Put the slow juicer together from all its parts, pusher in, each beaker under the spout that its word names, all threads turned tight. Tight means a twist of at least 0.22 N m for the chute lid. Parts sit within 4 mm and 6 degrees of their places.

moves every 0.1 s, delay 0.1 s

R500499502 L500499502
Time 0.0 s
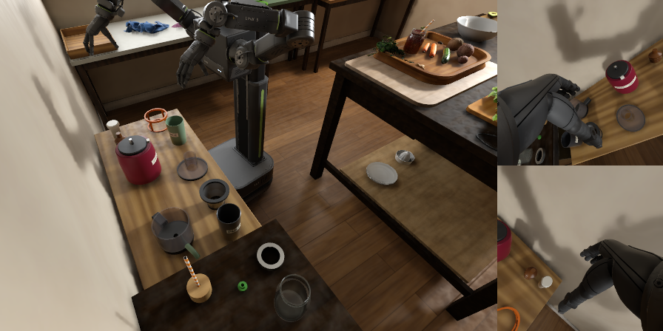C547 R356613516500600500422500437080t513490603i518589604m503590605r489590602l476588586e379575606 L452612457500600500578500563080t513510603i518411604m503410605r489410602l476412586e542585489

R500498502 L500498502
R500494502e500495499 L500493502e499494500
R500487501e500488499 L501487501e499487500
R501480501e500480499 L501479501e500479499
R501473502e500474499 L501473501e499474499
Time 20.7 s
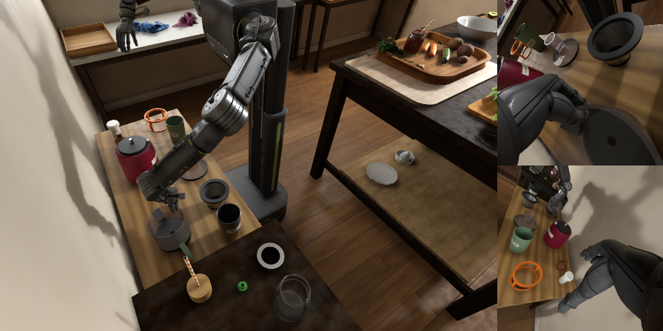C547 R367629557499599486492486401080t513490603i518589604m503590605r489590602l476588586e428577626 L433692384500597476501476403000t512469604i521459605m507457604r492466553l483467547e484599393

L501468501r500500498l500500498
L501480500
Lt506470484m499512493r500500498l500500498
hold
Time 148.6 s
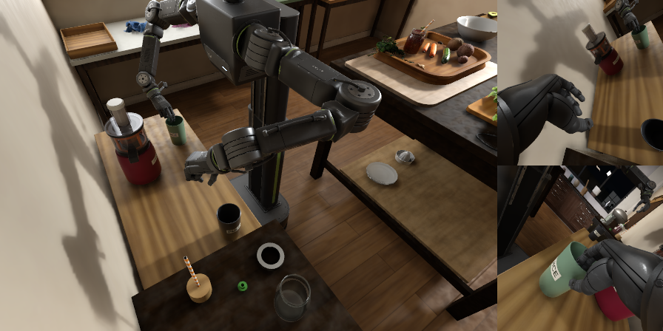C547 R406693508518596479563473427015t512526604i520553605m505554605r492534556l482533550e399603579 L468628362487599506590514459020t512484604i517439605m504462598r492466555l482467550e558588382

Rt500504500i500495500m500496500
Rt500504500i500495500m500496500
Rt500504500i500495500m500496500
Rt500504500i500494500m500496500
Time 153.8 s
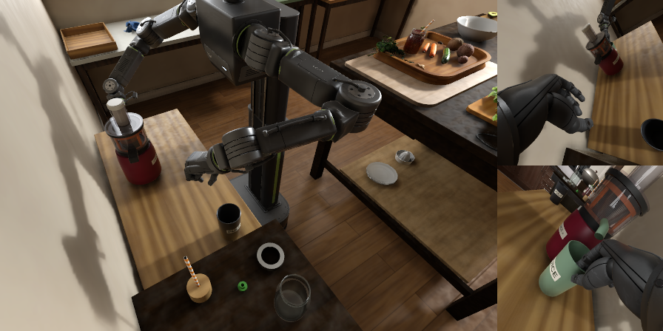C547 R366693484510597477534475409000t512533604i520544606m506546605r491536547l482535543e392615559 L468628362487599506590514459020t512484604i517439605m504462598r492466555l482467550e558588382

Rt504514495i498493497m498493497
Rt501505499i500497499m499498499
Rt500499500i500501500m500501500
Rt500499500i500501500m501501500
Rt500498500i500502500m501502500
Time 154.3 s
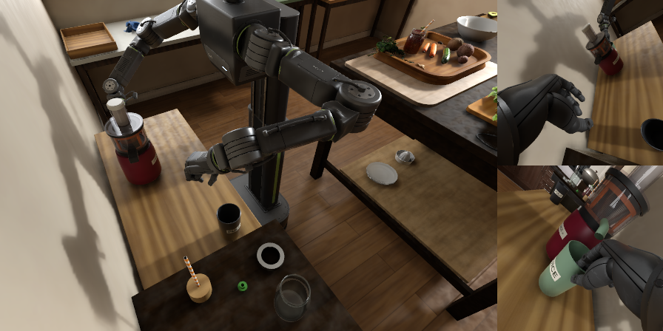C547 R366693484510597477534475409002t512531605i520545606m506547605r491536547l482535543e392615559 L468628362487599506590514459020t512484604i517439605m504462598r492466555l482467550e558588382

Rt500498500i500502500m501502500
Rt500494500i500507500m500505500r500499501l500500501
R501500502t500490500i500513500m500510500r500500503l500499503
Rt500492500i499511499m499508500r500498505
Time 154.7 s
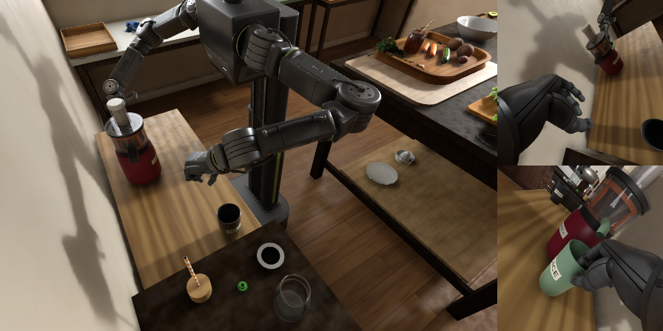C547 R366694484510597477534475409009t512528605i520549606m507550605r491536548l482535543e392615559 L468628362487599506590514459020t512484604i517439605m504462598r492466555l482467550e558588382

R500500501r500499503l501498504
Ri500502499m499502500r501498503l500500503
Rr501499503
Rl500500501
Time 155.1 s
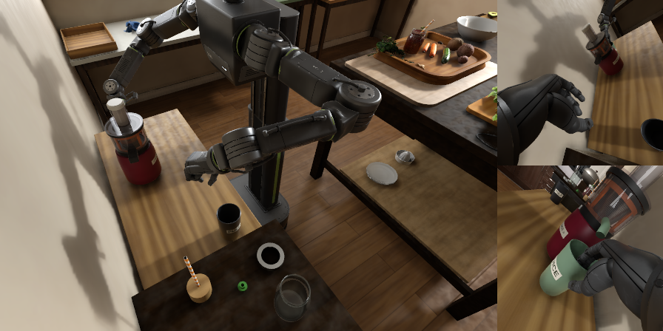C547 R365694485510597477534475409024t512521605i520558605m506557605r492534552l482533548e392615559 L468628362487599506590514459020t512484604i517439605m504462598r492466555l482467550e558588382

R501499501r500500503l501499502
hold
R501498501
R501497501
hold
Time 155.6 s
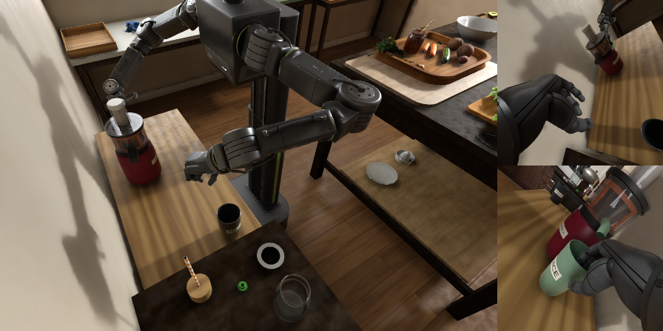C547 R366693485510597477534475409024t512521605i520558605m505558605r492533556l482533550e392615559 L468628362487599506590514459020t512484604i517439605m504462598r492466555l482467550e558588382

hold
hold
R500499501
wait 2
R499488504 L506509503500499501500t501498500i503501500m501480508
R498475509 L512521506501499502500t501494499m501482507
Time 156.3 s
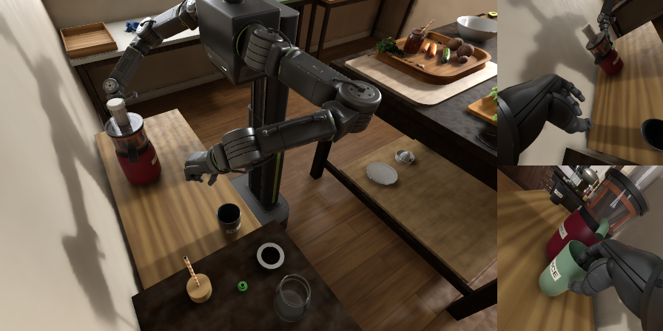C547 R365693485510597477534475409024t512521605i520558605m505558605r492533556l482533550e392614560 L468629362487599506590514459022t512484604i518439605m504459599r492466555l482467550e559589382

R498461517500502500500 L520536509501498503500t501497500m501483506
R499452526501504500500 L526547512502497504500t501497500i500503500
R501446535502508501500e511460544 L530555514502497505500e521512522
R502443542502510501500e518456550 L532559515502497505500i500502500e519514524
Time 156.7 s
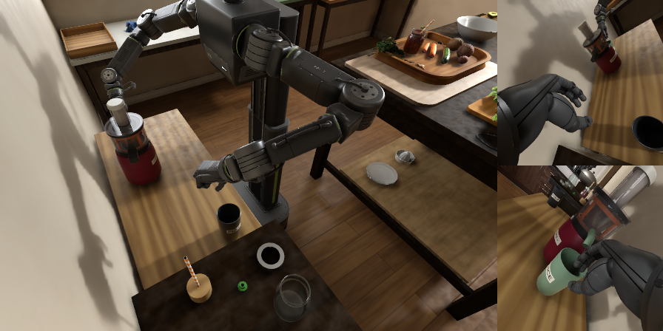C547 R365679491508597477531476408024t512521605i520558605m505558605r492533556l482533550e393605570 L475642364483598507590518461025t513480604i520442605m505443605r492466555l482467550e564591388

R502442547502512501500 L532560515502497505500e516518523
R503441549503513501500 L532561515502496505500e514518522
R503441549503513501500 L532559514501496505500
R503441549503513500500 L530556513501497504500
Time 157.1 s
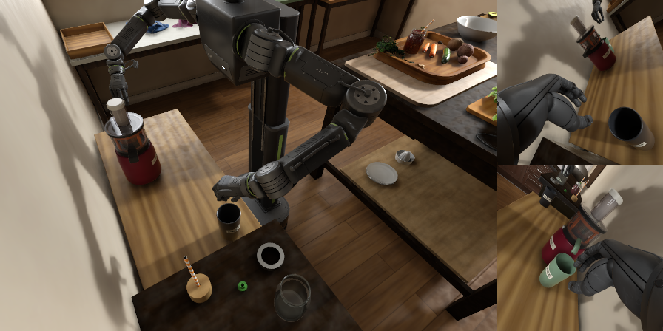C547 R365661506503598480518479404024t512521605i520558605m505558605r492533556l482533550e402591586 L484661369477597509590525465024t513479604i520442605m505443605r492466555l482467550e569597395

R503442549503513500500 L522548510501498503500
R503442550503513500500 L514539506
R503443549504513500500 L507525503500499501500
R502445546503513500500
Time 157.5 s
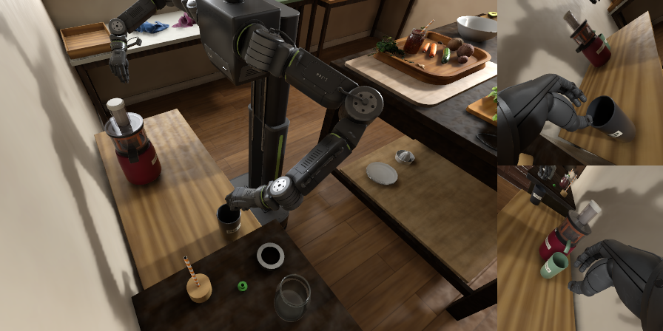C547 R366642522500598483504483402024t512521605i520558605m505558605r492533556l482533550e416582598 L490675371474596509590528467024t513479604i520442605m505443605r492466555l482467550e570602398

R502452540503511500500
R502462533502509500500
R501475521
hold
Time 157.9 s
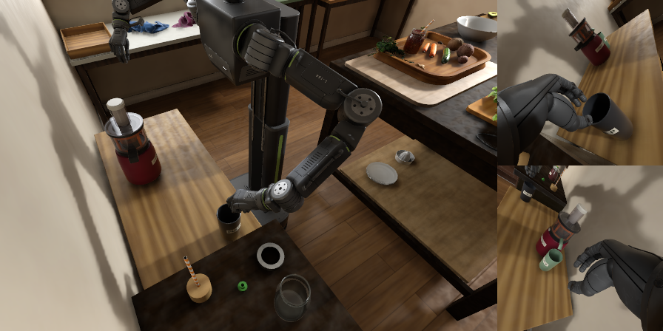C547 R367629533498599485493485401024t512521605i520558605m505558605r492533556l482533550e427576603 L490676371474596509590528468024t513479604i520442605m505443605r492466555l482467550e570603398

hold
R500499501
hold
hold
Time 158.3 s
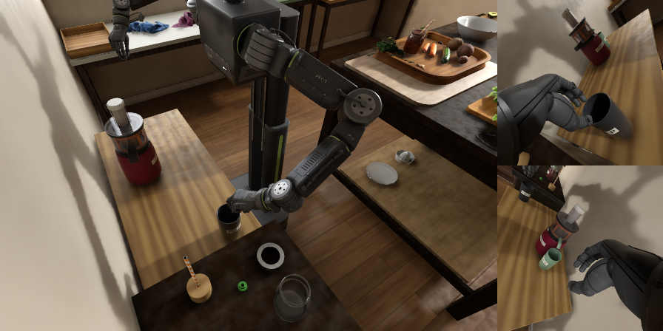C547 R367628534498599486493485401024t512521605i520558605m505558605r492533556l482533550e428576603 L490676371474596509590528468024t513479604i520442605m505443605r492466555l482467550e570603398

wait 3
L500500500
hold
hold
Le500504502
Le501510507
L501500500e501518512
L502506499e497550533
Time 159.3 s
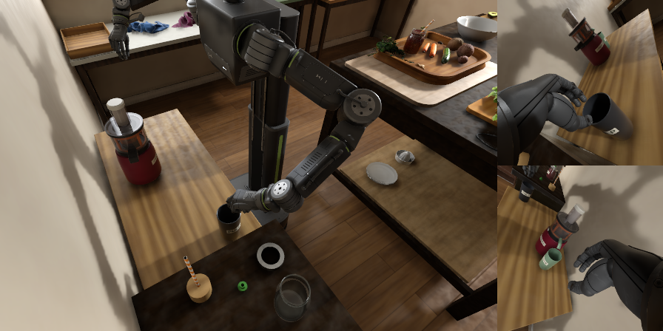C547 R367628534498599486493485401024t512521605i520558605m505558605r492533556l482533550e428576603 L490676371474596509590528467024t513479604i520442605m505443605r492466555l482467550e570605399

L501516500e488570543
L501526501e477579546
L499533502e470569538
L499535501e469554529
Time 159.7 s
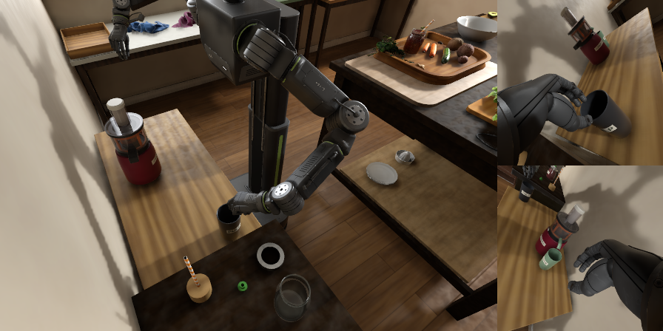C547 R367628534498599486493485401024t512521605i520558605m505558605r492533556l482533550e428576603 L491681371473596509590528468024t513479604i520442605m505442605r492466555l482467550e565627413

L500530500e475537518
L501520500
hold
L501503500
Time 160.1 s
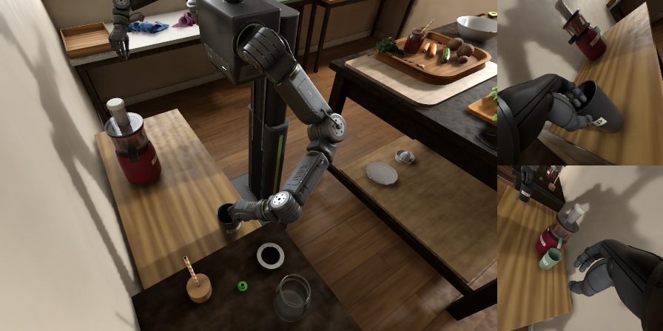C547 R367628534498599486493485401024t512521605i520558605m505558605r492533556l482533550e428576603 L490690371474596509590528468024t513479604i520442605m505442605r492466555l482467550e559636417

hold
hold
hold
R500501500e501504501
R501505500e500508500 L501499500e502503500
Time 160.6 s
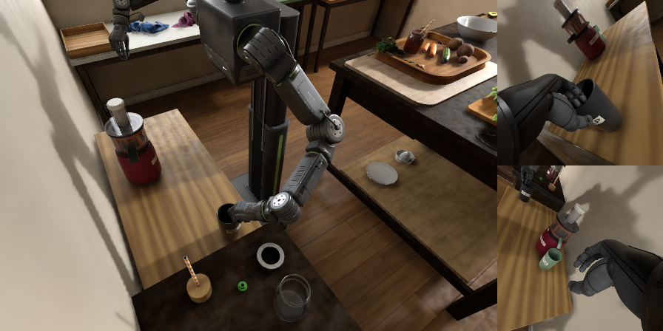C547 R367628534498599485493485401024t512521605i520558605m505558605r492533556l482533550e428576603 L490690371474596509590528468024t513479604i520442605m505442605r492466555l482467550e559636417

R501510500e500512500 Le504507500
R501515500e500516500 Le505511500
R501519500e500520500 L500499500e506514500
R500522500e500524500 Le507516499
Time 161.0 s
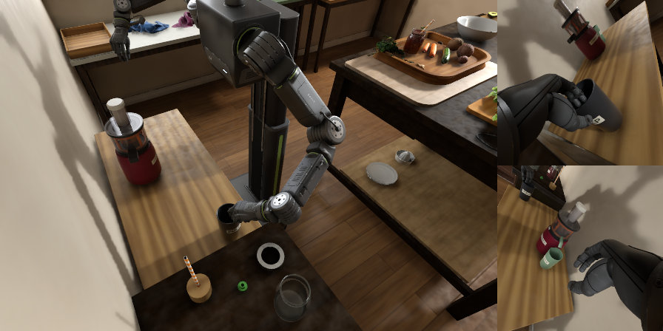C547 R367632534498599485493485401024t512521605i520558605m505558605r492533556l482533550e428581603 L491690371474596509590528468024t513479604i520442605m505442605r492466555l482467550e560639417

R500524500e500525500 Le507517499
R500524500e500525500 Le507517499
R501521500e500522500 L500500500e506515499
R501517500e500518500 L500501500501500500500e505513499
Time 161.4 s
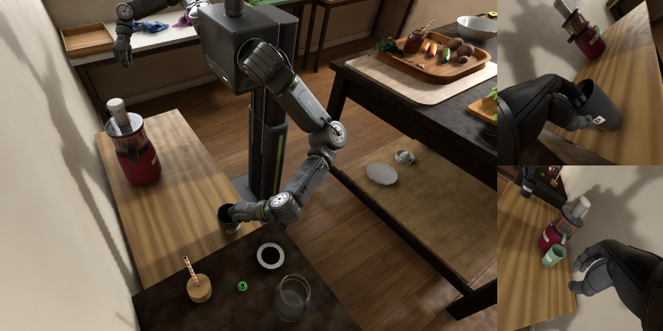C547 R367640534498599485493485401024t512521605i520558605m505558605r492533556l482533550e428588603 L490690371474596509591527468024t513479604i520442605m505442605r492466555l482467550e563644417

R501512500e500513500 Le503509499
hold
L501500500
hold
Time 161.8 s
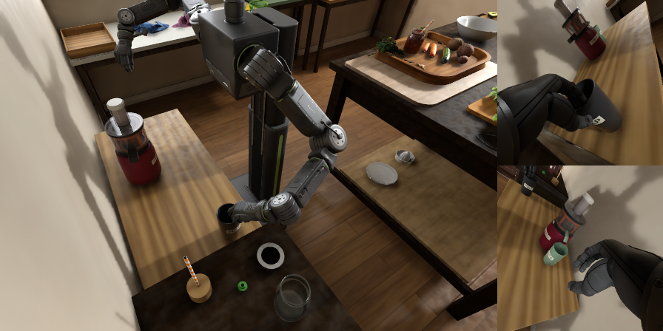C547 R367643534498599486493485401024t512521605i520558605m505558605r492533556l482533550e428592603 L490690371474596510591528468024t513479604i520442605m505442605r492466555l482467550e563646417

hold
L500501500
L499506501
L499510501499499500500e502499500
L499509502e502498499
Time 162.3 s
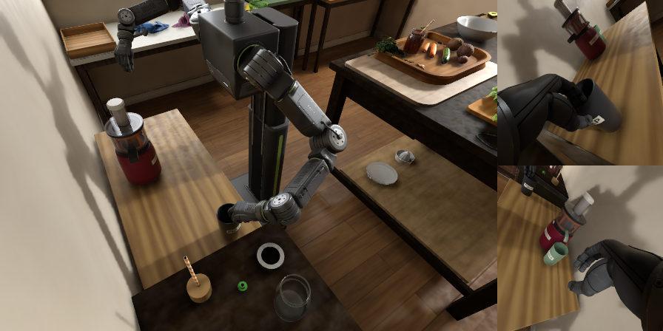C547 R367643534498599485493485401024t512521605i520558605m505558605r492533556l482533550e428592603 L490691371474596509591528468024t513479604i520442605m505442605r492466555l482467550e563647417

L500506501
hold
hold
hold
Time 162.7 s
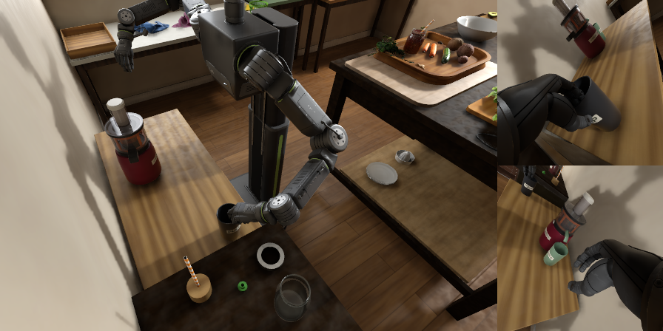C547 R367643534498599485493485401024t512521605i520558605m505558605r492533556l482533550e428592603 L490693371474596509591527468024t513479604i520442605m505443605r492466555l482467550e564646416

Lt500498500i500503500m500503500
Lt500496500i500505500m500505500
Li500505500m500505500
Lt500496500i500505500m500505500
Lt500497500i500505500m500505500
Lt500497500i500505500m500505500
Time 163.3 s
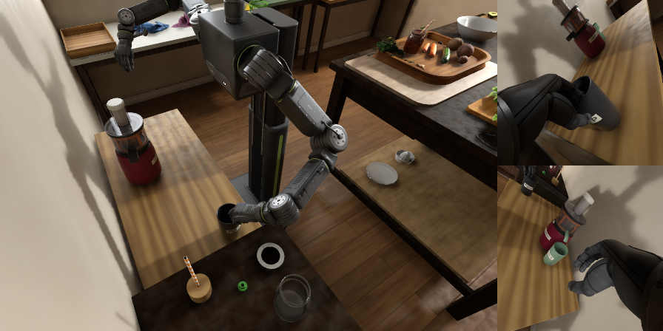C547 R367643534498599485493485401024t512521605i520558605m505558605r492533556l482533550e428592603 L490693371474596509591527468014t513475604i520448605m505448605r492466555l482467550e564646416

Lt499496500i500505500m500505500
Li500506500m500505500
Lt500496500i500506500m500506500
Lt500496500
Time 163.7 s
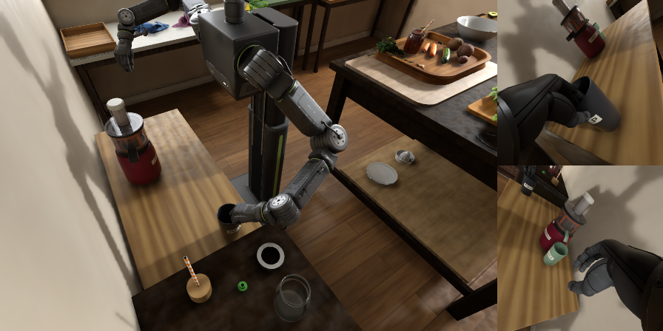C547 R367643534498599485493485401024t512521605i520558605m505558605r492533556l482533550e428592603 L490693371474596509591527468004t512471604i520454606m505454606r492466555l482467550e564646416

Lt500499500m500501499
Lt501493498i498504498m500503498r500500499
L501499500t502486495i498507497m500506496r500500497l500500498
L501490500t502482492i497509496m499508495l501500498e506491496
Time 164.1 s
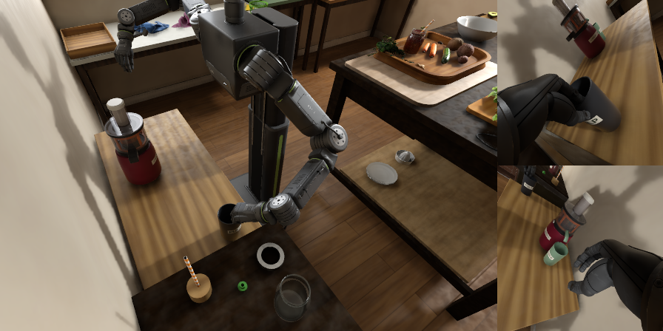C547 R367643534498599485493485401024t512521605i520558605m505558605r492533556l482533550e428592603 L490693371474596509591527468001t512470605i520457606m505456605r492466555l482467550e564646416

L501480500t502483493e512481492
L500467500t502483493i497509496m499509495r500500498l501499498e518469487
L500459501m500509496r500500498e520461484
L500459501r500500498l500500498e519459484
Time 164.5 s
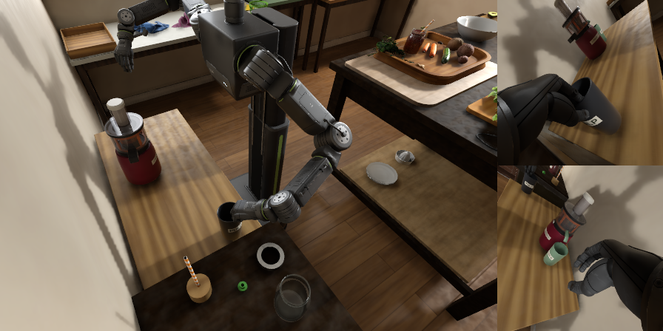C547 R367643534498599486493485401024t512521605i520558605m505558605r492533556l482533550e428592603 L490686371474596508591527468000t512469604i519457605m505457605r492466552l482466547e568638413

L500464501r500500498l500500498e515464487
L500477501e509476491
Lr500500498l500500498
L500495500
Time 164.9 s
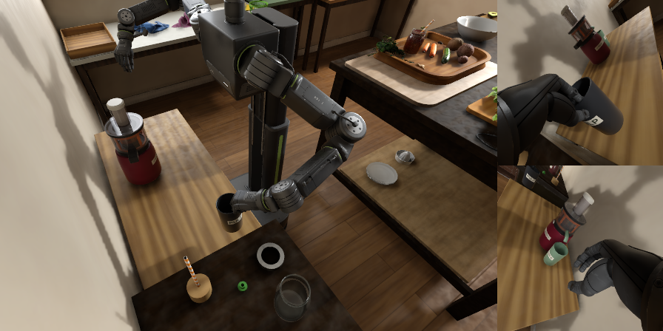C547 R367643534498599485493485401024t512521605i520558605m505558605r492533556l482533550e428592603 L490676371474596508591527468000t512469604i519457605m506457605r492466550l482466545e572629410

L500498500
Li499509497r500499499l500499499
hold
L495501503500502501500
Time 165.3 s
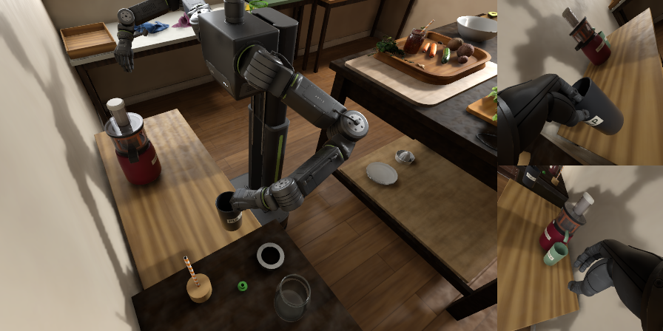C547 R367643534498599486493485401024t512521605i520558605m505558605r492533556l482533550e428592603 L490675371474596509591527468000t512469604i520457606m506457605r492466548l482466544e572628410

L484503507500504501500
L469506512500508501500i498507497m498509495r500499499
L455509518500511501500
L455506518500512502500e482475453
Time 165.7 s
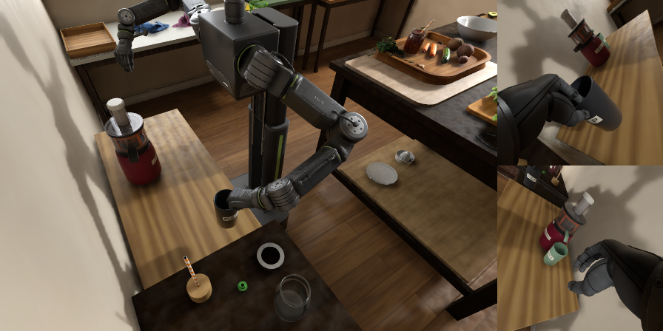C547 R367643534498599485493485401024t512521605i520558605m505558605r492533556l482533550e428592603 L485677374474596510589528464000t512469604i520458606m504457605r492465548l482465543e569629404

L461505517500510502500e478437436
L469505514500507501500e475432438
L474507513501505500500e472448450
L476507512501504500500e472472465
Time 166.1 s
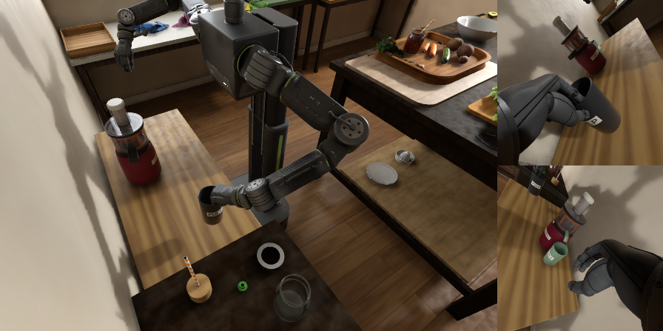C547 R367643534498599486493485401024t512521605i520558605m505558605r492533556l482533550e428592603 L472678379474596513584529454000t512469604i520458606m503457605r492465547l482465543e562612386

L478505511500505501500e475481473
R501500501 L473504514500506501500e465480469
L463506518500508501500e448475461
L452508523500510501500e432474458
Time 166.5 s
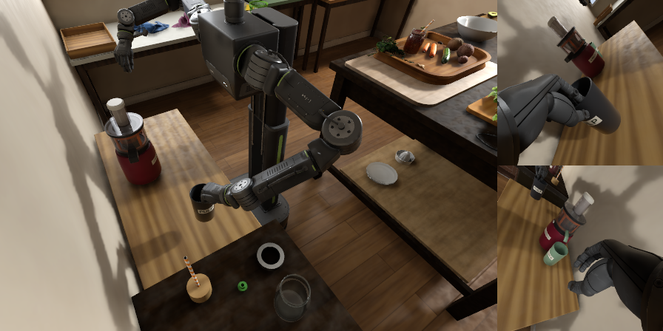C547 R367643534498599486493485401024t512521605i520558605m505558605r492533556l482533550e428592603 L464680383474596515581529450000t512469604i520458606m503457605r492465547l482465543e551605376

Re500501501 L445509526500511501500e426484462
L443509529500511501500e430497472
L444508530501510501500e437511481
L446507531501509502500i497509496r499499499e442516487
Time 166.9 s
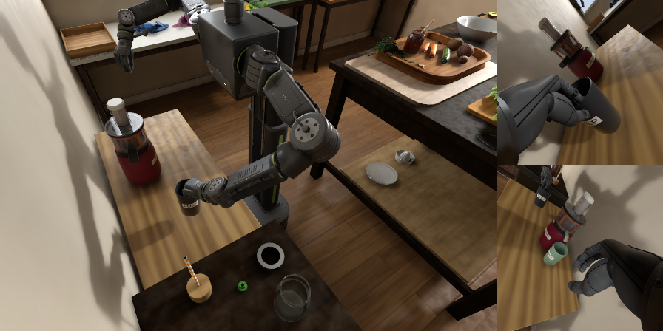C547 R367643534498599486493486401024t512521605i520558605m505558605r492533556l482533550e428592603 L448683391476596517575529441000t512469604i521458606m503457605r492465547l482465543e528602366

L447506530501509502500e448521492
L447505530501509502500e450523496
L447505529501508502500e452526500
L448505528500508502500e452528504
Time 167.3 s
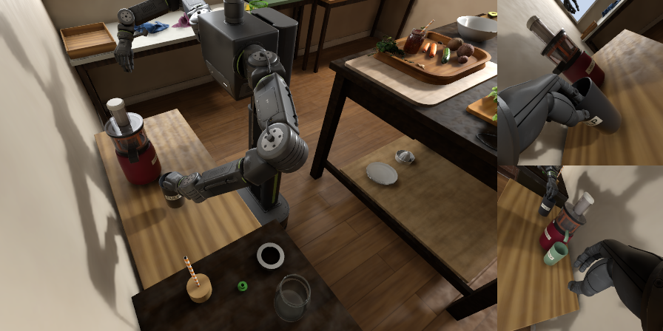C547 R367643534498599486493485401024t512521605i520558605m505558605r492533556l482533550e428592603 L431686401477595521568531434000t512469604i520458605m503457605r491464547l482465543e511608364

L449506525500507502500e454528507
L452507522e458527509
L455508517500503501500e461526511
L459509513e464524512
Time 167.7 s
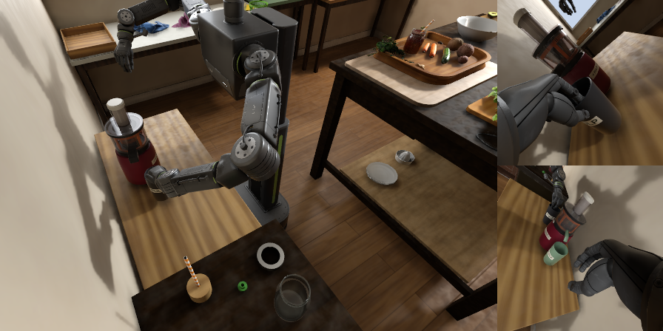C547 R367643534498599486493485401024t512521605i520558605m505558605r492533556l482533550e428592603 L415688409478595523563532429000t512469604i520458605m503457605r491464547l482465543e497617367

L463509509e468523513
L472507507e476518511
L483504503500500501500
Lt501483493
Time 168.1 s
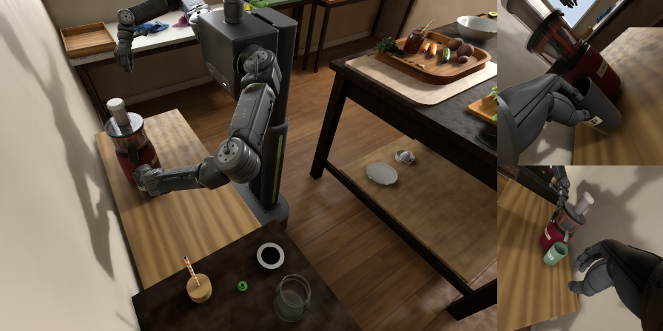C547 R367643534498599486493485401024t512521605i520558605m505558605r492533556l482533550e428592603 L403691412478595523562532428000t512469604i520458605m503457605r491464547l482465543e489623371

L499500500
hold
hold
L501503500500500497500
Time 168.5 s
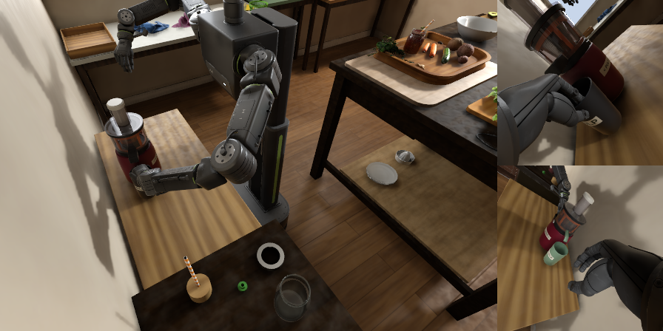C547 R367643534498599485493485401024t512521605i520558605m505558605r492533556l482533550e428592603 L402691413477595523562532428000t511469604i520458605m503457605r491464547l482465543e489623371

L502506501499500495500
L502506500499500495500
L502504500
hold
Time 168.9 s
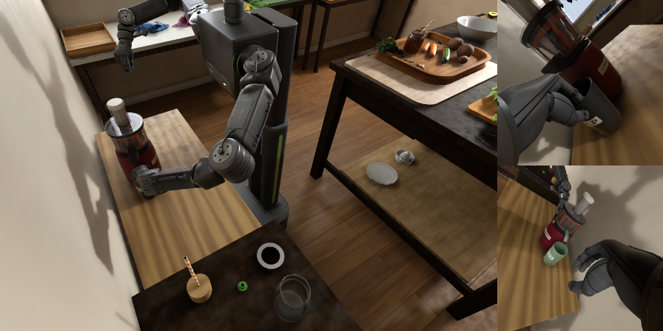C547 R367643534498599485493485401024t512521605i520558605m505558605r492533556l482533550e428592603 L402693413482596523563529428000t511469604i520458605m503457605r491464547l482465543e487623371

hold
hold
Lt501487495i498507497m502507496
Lt500496499i499502499m501502499
L501502500t500501500i500499500m499500500
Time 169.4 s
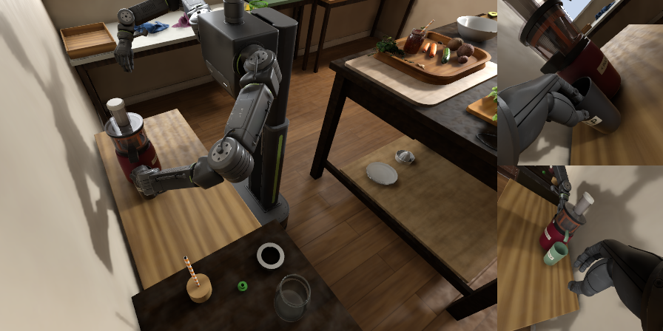C547 R367643534498599485493485401024t512521605i520558605m505558605r492533556l482533550e428592603 L402693413482596522563529428000t511469604i520458605m504457605r491464547l482465543e486623371

Lt500501500i500499500m499499500
Lt500502500i500498500m499498500
Lt500502500i500498500m499498500
Lt500506500i501492500m499492500r500501501l500500501
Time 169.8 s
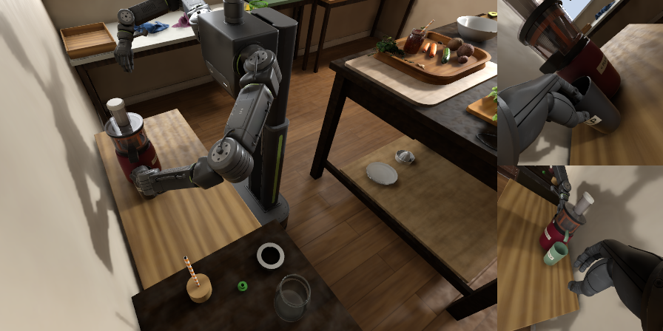C547 R367643534498599485493485401024t512521605i520558605m505558605r492533556l482533550e428592603 L402694413482596522563528428004t511472604i520456605m503455605r491464547l482465543e486623372

Lt501509500i500488500m500488500l500501503
L502499500t501507500i500488500m501489500r500502505
Lt501503500m502494500r500501504l501502503
Lm502498500l501501503
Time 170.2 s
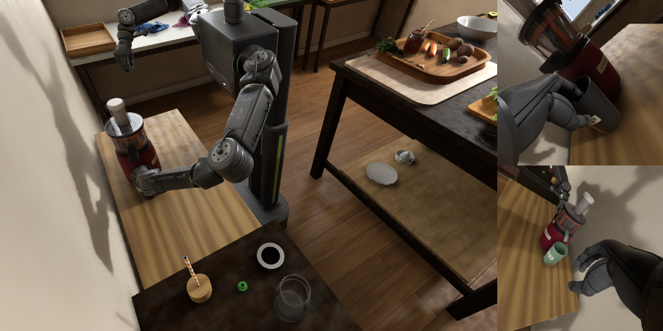C547 R367643534498599485493485401024t512521605i520558605m505558605r492533556l482533550e428592603 L402694413482596522563529428023t512479604i520444605m503444605r491466550l481466546e486623372

Lm502499500r500499503
Lr500499503l501501502
Ll500500501
L501499500r500500502l500500501
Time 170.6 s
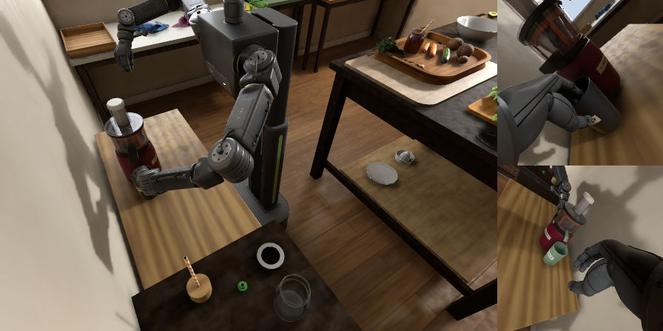C547 R367643534498599485493485401024t512521605i520558605m505558605r492533556l482533550e428592603 L402694413482596522563529428024t512479604i520442605m505442605r491465554l482468549e487623372

L501498500
L501497500l500500501
Lr500501501
hold
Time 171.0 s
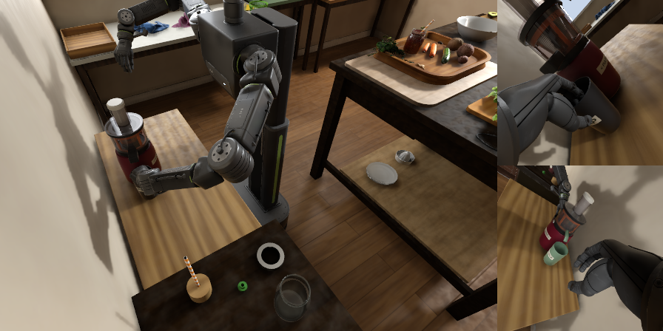C547 R367643534498599485493485401024t512521605i520558605m505558605r492533556l482533550e428592603 L402693413482596522563529428024t512479604i520442605m505442605r491466555l482467550e487623371

hold
L504487497
L507475494
L516462491
L525455489500501500500e529467485
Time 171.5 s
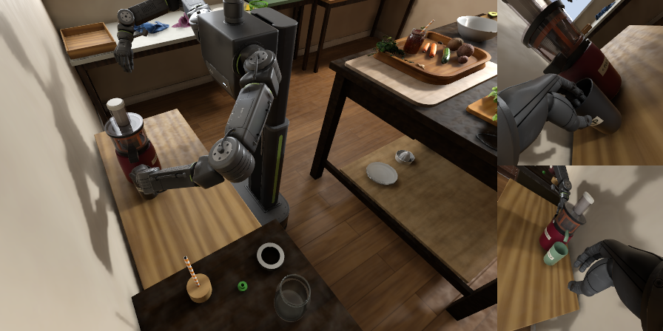C547 R367643534498599485493485401024t512521605i520558605m505558605r492533556l482533550e428592603 L403689412482596522563528428024t512479604i520442605m505442605r491466556l482467550e489619369

L537452487
L544453487
L543460489
L537468492
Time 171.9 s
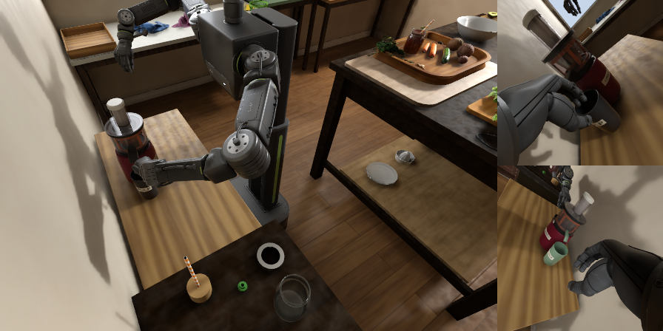C547 R367643534498599485493485401024t512521605i520558605m505558605r492533556l482533550e428592603 L414674408482596522563528427024t512479604i520442605m505442605r491466556l482467550e503608365

L524480496
L513489498
hold
hold
